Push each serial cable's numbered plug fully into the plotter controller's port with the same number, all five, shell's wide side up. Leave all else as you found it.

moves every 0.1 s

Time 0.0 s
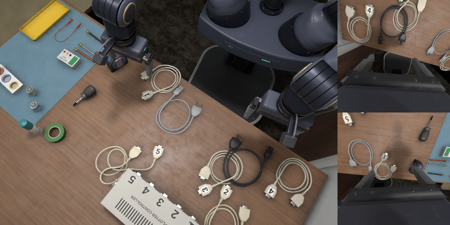C570 R472655342500600500410500544110e511563402 L566655296500600500410500544110e624564338

R501499501500500500460 L501499501500500500460
R504501498500500500460 L501501498500500500460
R509503492500501500460 L501504495499500501460
R518507483500503500500 L502510489498500501500
R528510474500504500460 L504515483498500501500
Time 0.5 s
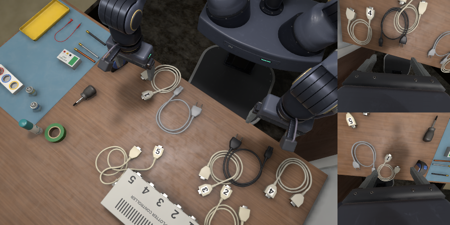C570 R477657337500600500412500547086e511563400 L566658293499600499410500545090e623564337

R536514467500504500460 L504518476497500501460
R540515463500505500460 L505520474496500502460
R542516461500505500466 L504521474496500502460
R542516461499505500500 L504521474497500502468
R542515460499506500500 L504521473497500502500
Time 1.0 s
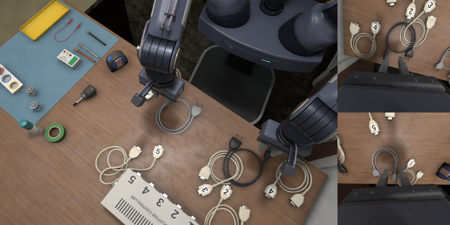C570 R497665318500600500416500554031e517567385 L568669279497600494410500545022e620569329

R541512461500506500500 L504521474496500502500
R542510460500505500500 L504520475496500502500
R543508459499505500500 L503521477496500501500
R542507460499506500500 L503520482497500501500
R542509461499506500500 L502519488498500501500
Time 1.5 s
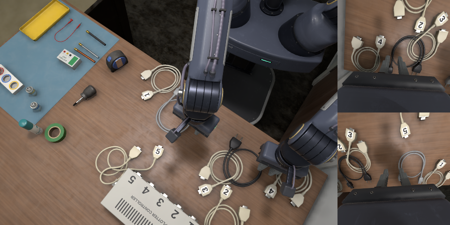C570 R516670298500600500422500562031e527575368 L569679268494599489410500545022e617576322

R539515463500505500500 L501515493
R538521464500505500500 L500510498
R532525470499504500500 L500505500
R525526477499503500500 L500502501
R515520487
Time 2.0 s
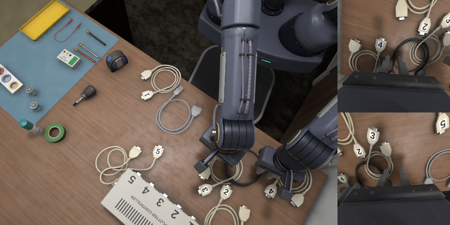C570 R534682280500600501427499568031e537590353 L570684266494599488410500545022e616579319

R507513494
R502506498 L500499502
R500502500499501500500
R500501501
hold
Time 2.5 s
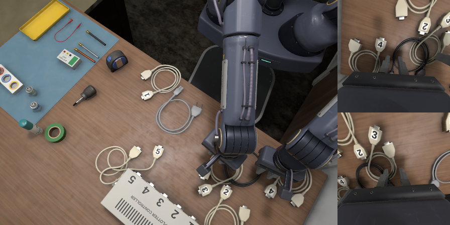C570 R535685279500600500428500569031e538593351 L570684266494599488410500545022e616579320

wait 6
R499498502 L500499502
hold
hold
hold
R500502501 L500502501
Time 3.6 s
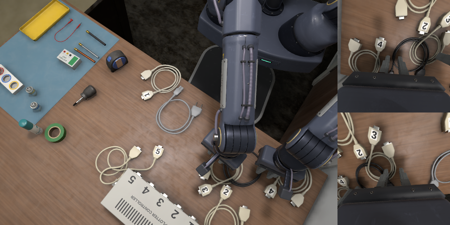C570 R535684279500600500428500569031e538592351 L570684266494599488410500545022e616578320

R500506501 L499505501
R500511501 L500510501
R500514501 L500513500
R500514501 L500513500
R500511501500499500500 L499510501
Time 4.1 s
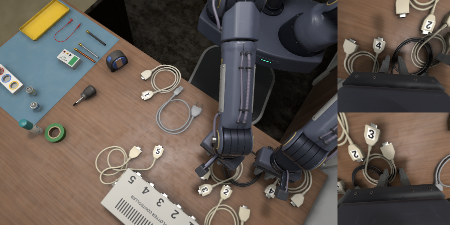C570 R535690279500600500428500569031e538595349 L570690266494599488410500545022e614581318

R500506501 L499506501
R500503501 L500503501
hold
hold
R500499501500500500496 L500499501499500500496
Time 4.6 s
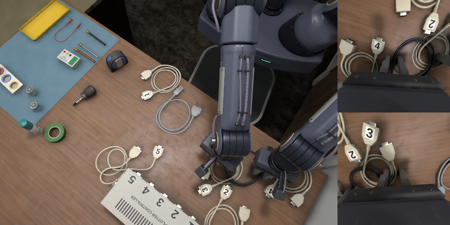C570 R535692279500600500427500568031e538596349 L570692266494599488410500545022e614582317

hold
hold
L500499501500500500496
L500499501500500500496
R499499501500500500496 L500499501500500500496
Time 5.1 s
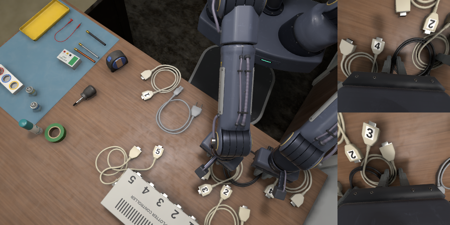C570 R535692279500600500427500568027e538596349 L570692266494599487410500545014e614582317

L500499501500500500496
R500499501500500500496 L500499501500500500497
L500499501500500500497
R500499501500500500496
L500499501500500500497
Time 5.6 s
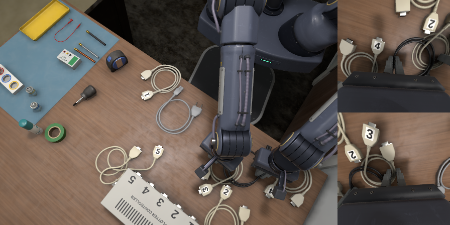C570 R535692279500600500427500568015e538596349 L570692266494599487411500545006e614582317

R500499502500500500496
hold
R500499501500500500497
hold
L500499501500499500506
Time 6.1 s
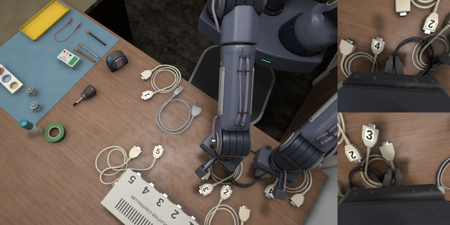C570 R535692279500600501427499568010e538596349 L570692266494599487411500545005e614582317

hold
R500500501499500500497
hold
hold
hold
hold
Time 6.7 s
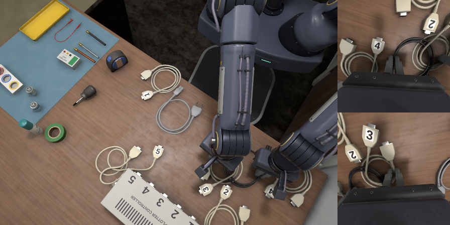C570 R535692279500600500427500568009e538596349 L570692266494599488410500544005e614582317

R498499503500496500500
R496498505500490500500
R492497508500482500500
R489496510500476500500
R487495511500471500500
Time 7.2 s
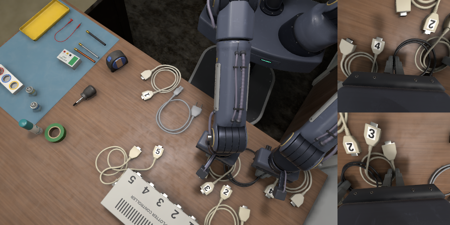C570 R533691281500600500416500554009e534594351 L570692266494599488410500544005e614582317

R487495511500469500500
R485495510500469500500
R483494510501469500500
R481493510501470500500
R479492511500472500500
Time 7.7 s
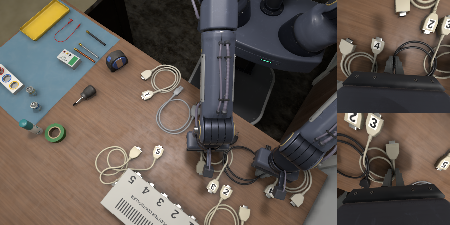C570 R524689286500600500400500498009e525590354 L569692266494599488410500544006e614582317

R476493511500476500500
R474493510500480500500
R474495509500485500500
R474495508500489500500
R474496508500493501500
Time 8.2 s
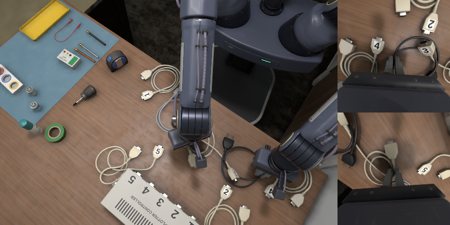C570 R512686291500600500406500466009e516588359 L569692266494599488410500544006e614582317

R474496508500496501500
R475497508500499500500
R477498507501501500500
R482498505
R488498504500501500500
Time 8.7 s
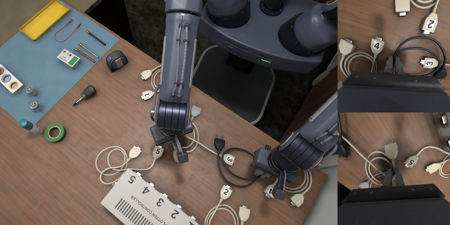C570 R501685294500600501407500464009e511588362 L569691266494599488410500544006e614582317

hold
R499499501
hold
hold
hold
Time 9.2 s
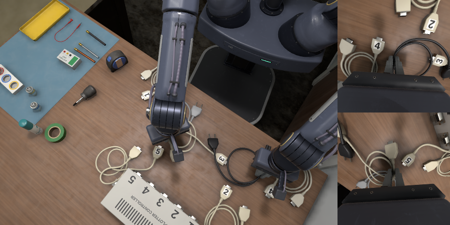C570 R499685295500600500407500464009e510588363 L570692266494599487410500544005e614582317

hold
hold
R501499501
hold
hold
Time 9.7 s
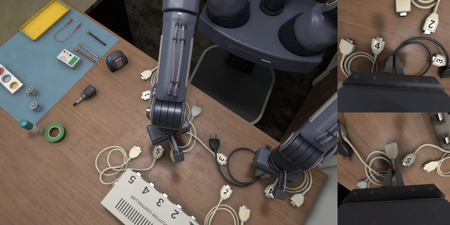C570 R499685295500600500407500464009e510588363 L569692266494599488410500544005e614582317

hold
hold
hold
hold
hold
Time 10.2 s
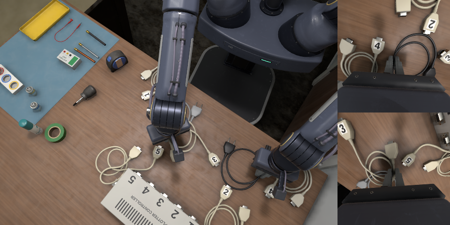C570 R499685295500600500407500464009e510588363 L570692266494599487410500544005e614582317

hold
R502499500500504500500
R503499500500509500500
R506499499500516500500
R508499498500522500500
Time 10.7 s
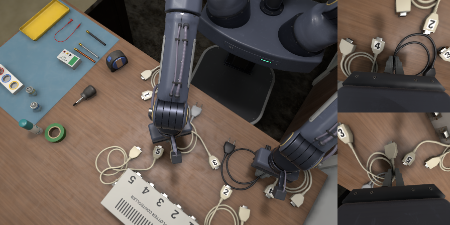C570 R501685294500600500402500480009e511588362 L570692266494599487410500544005e614582317

R511500497500526500500
R513501496500528500500
R516503496500529500500
R518504496500528500500
R518507497500525500500
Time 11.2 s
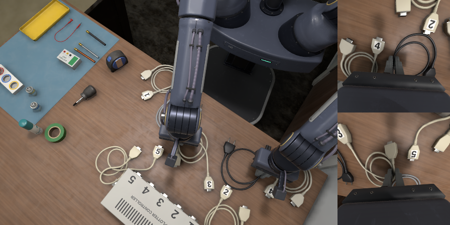C570 R507686292500600501403500524009e518588359 L570692266494599487410500544005e614582317

R515509498500521500500 L500499501500500500525
R512511499499515500500
R508510500499510500500
R505507500
R501504500500502500527
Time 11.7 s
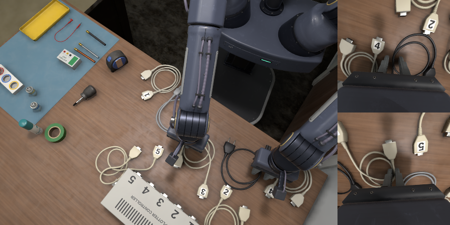C570 R513691291500600500412500547009e523589356 L569692266494599488410500544030e614582317

hold
R500500501
hold
hold
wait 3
R500495501 L500495501
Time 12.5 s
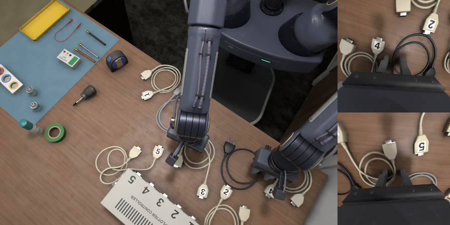C570 R513692291500600500412500547036e523590356 L569692266494599488410500544030e614582317

R500490501 L500490501
R500481500498501499500 L497480500499500500500
R499475500495503498500 L492471498499500500513
R497472499489506495500 L482464494499499500500
R496472497484509492500 L472461490498498501500
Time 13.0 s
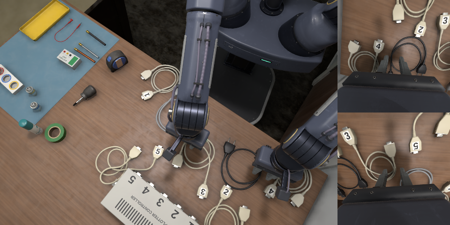C570 R512682290503600492414507551036e521583361 L566681265494599487410500543031e614578320

R494473496480511489500 L460466487497497501500
R494473495478512487500 L452474484496496501500
R494472496477512485500 L446487482496495501500
R494472496478512485500 L446498481496495502500
R494472496479511484500 L446511481496496502500
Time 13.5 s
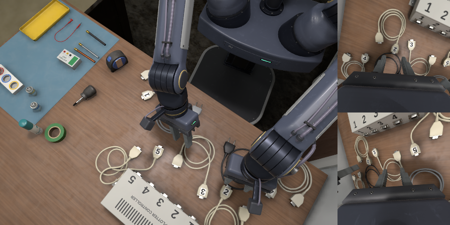C570 R509669288519587454432545557036e508574380 L542670256493598480407501537043e599587320

R495474496481509485500 L450520482496496502500
R496479498486507488500 L461527486497497502500
R498485499491505492500 L473527490497498502500
R500492500495502496500 L485521493498499501500
L494513497
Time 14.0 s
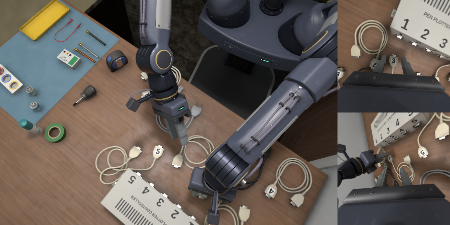C570 R507660286526571434448568552036e496575391 L524681250492597476405500532043e583607317

L499505499
L501502500
hold
hold
hold
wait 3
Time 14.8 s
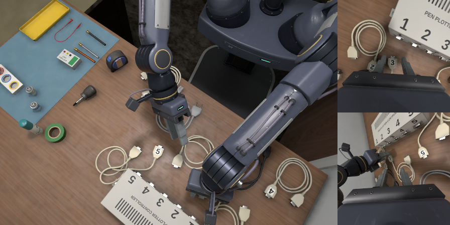C570 R507660286527570434448568551036e496576391 L522684250492597476405500532043e583609317

hold
L502499500
L503499500
hold
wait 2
L501502501
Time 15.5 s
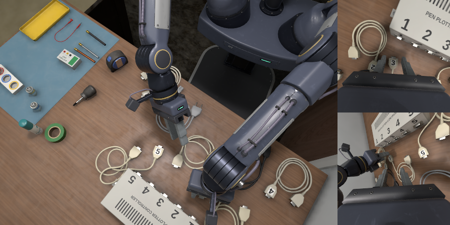C570 R507660286527570434448568551036e496576391 L523684249492597476405500532043e583608317

L501505501
L502511500501500500500
L502514500
L502514500501500500500
L501511501501500500500
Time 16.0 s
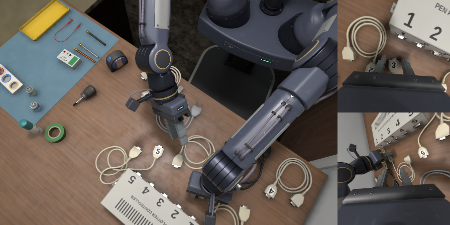C570 R507660286527570434448568551036e496576391 L523689249492597477405500532043e583612316

L501506500
L501503501
L501501501
hold
L501499501500500500478
hold
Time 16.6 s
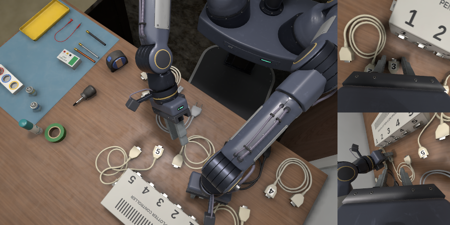C570 R507660286527570434448568551036e496576391 L523691249492597477405500532043e582613315

hold
hold
hold
hold
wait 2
R501499500500500500507 L501495500
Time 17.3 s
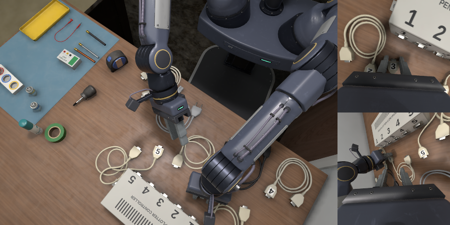C570 R507660286527570434448568551036e496576391 L523691249492597477405500532030e582613315

L501490501
L500481502502500503500
L498476505504500507500
R501499501498501497500 L494473507507500513500
R499499502496502494500 L490476510510501518500
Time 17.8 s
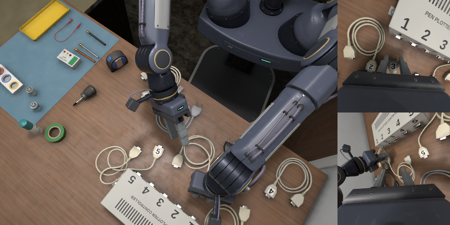C570 R507660286527569433449570551043e495576391 L522682250483597482406489532030e587607314

R496499502493503488500 L487480512513501523500
R495497502490504483500 L487484513515501525500
R493496503488505479500 L487488514516501526500
R492495503486505477500 L486489514517502526500
R492495504486504475500 L486489514517502526500
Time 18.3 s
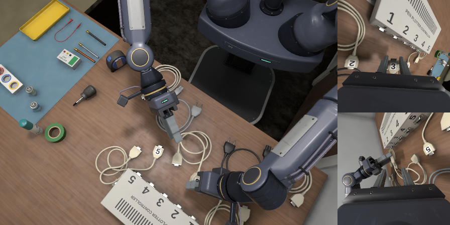C570 R504659287539546420476589540043e476592402 L515675257445583507420445525030e602606306

R492494503487503475500 L487487514517502526500
R493494502488501476500e473556516 L488485514518503526500
R496495500489500479500 L489483513518504525500
R500497495492500485500 L490482512518504524500
R504499490495500490500 L491481513519504524500
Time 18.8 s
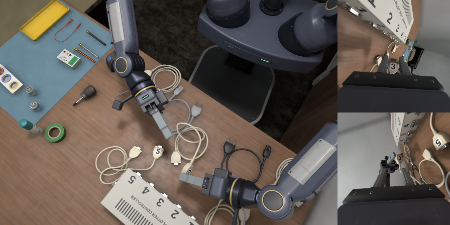C570 R500657287548513413513597522043e463619410 L508667263417546531453412505030e612620298

R509499486497500495500 L491481513519504523500
R511501485499500498500 L493483511517504521500
R508501488 L495488509512504516500
R506500493 L498492505507503510500
L499495504504501505500
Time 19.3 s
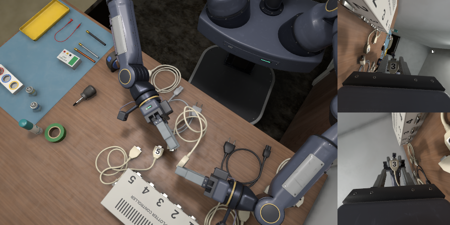C570 R504657281549509413517597519043e463624404 L504660268411509544482403484030e610635296

R502499499 L500496503502500502500
L501498502501500501500
hold
hold
hold
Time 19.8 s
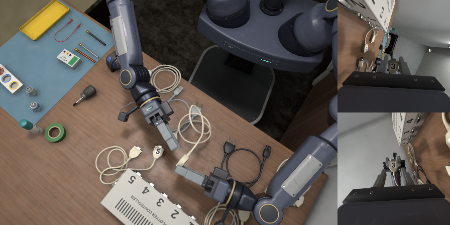C570 R504657280549509413517597519043e463624404 L504659268411506544484403482030e610636296

hold
hold
R503499499
R504499496
R506500492
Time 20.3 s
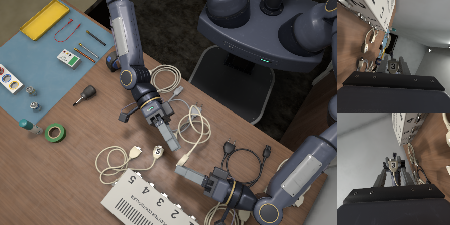C570 R505657279549509413517597519043e463625403 L504660268411507544484403482030e610636296

R508500489
R509500487
R509500487
R507501490
R506500492
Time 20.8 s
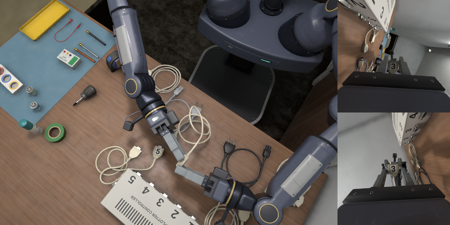C570 R508658273549509413517597519043e464627397 L504660268411507544484403482030e610636296

R504499495
hold
hold
hold
R501499501499500500478
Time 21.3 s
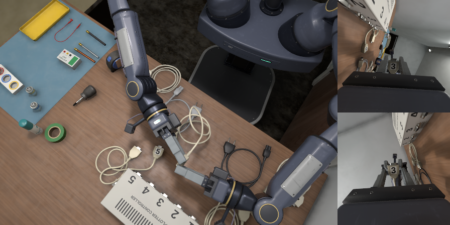C570 R509658272549509413517597519043e465627395 L504660268411507544484403482030e610636296

hold
hold
R501499501500500500500
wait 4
L501499501500500500513
hold
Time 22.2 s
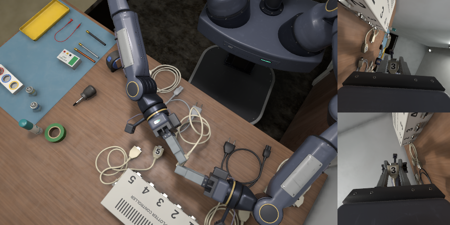C570 R509658272549508413517597519030e464628395 L504660268411507544484403482030e610636296

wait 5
R501499500
hold
hold
R501499501
hold
L502499501
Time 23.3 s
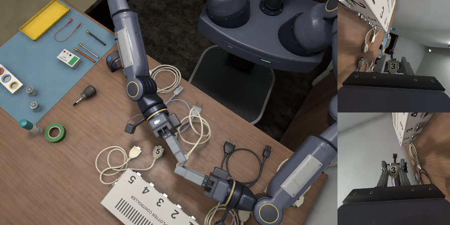C570 R509658271549508413517597519030e465628395 L504660268411507544484403482043e610636296

L505499499
R501499501500500501500 L510499497
R501501499502501504500 L515499493499500499500
R501504498504502508500 L518499491497500497500
R501508496507502515500 L518501488493499492500
